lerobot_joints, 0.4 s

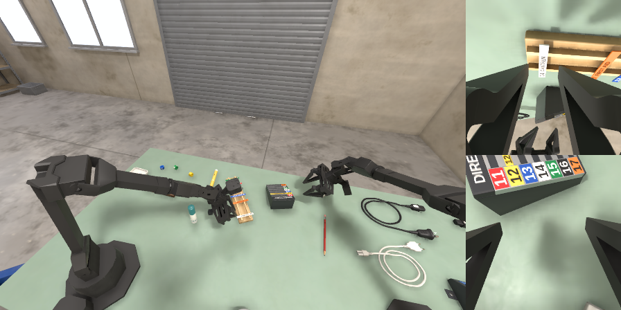R joints 20 25 91 40 56 96, 490 -197 82, 4 58 -82, 99 -10 -2, 66. L joints 51 11 118 32 17 -41, 331 86 62, 25 -56 -79, 90 43 -1, 24. Camera -76 16 680, 77 15 -63, 19 -98 0
{"right_j1.pos": 20.3, "right_j2.pos": 24.5, "right_j3.pos": 90.9, "right_j4.pos": 39.8, "right_j5.pos": 55.6, "right_j6.pos": 95.8, "right_grip.pos": 100, "left_j1.pos": 51.0, "left_j2.pos": 10.8, "left_j3.pos": 118.1, "left_j4.pos": 32.2, "left_j5.pos": 16.9, "left_j6.pos": -41.5, "left_grip.pos": 36}

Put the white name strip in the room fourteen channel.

{"right_j1.pos": 20.3, "right_j2.pos": 24.5, "right_j3.pos": 90.9, "right_j4.pos": 39.8, "right_j5.pos": 55.6, "right_j6.pos": 95.8, "right_grip.pos": 100, "left_j1.pos": 51.3, "left_j2.pos": 10.6, "left_j3.pos": 118.7, "left_j4.pos": 30.3, "left_j5.pos": 16.1, "left_j6.pos": -40.0, "left_grip.pos": 40}
